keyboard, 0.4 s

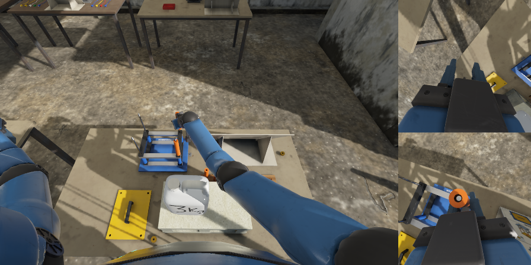R -111 753 609, -32 76 57, 87 0 49, 25. L -732 568 365, -19 98 5, 88 15 45, 40. Base. Head 0 54. Camera 979, 0 81 58, 100 0 0

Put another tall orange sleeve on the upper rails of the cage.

R> f28 x25
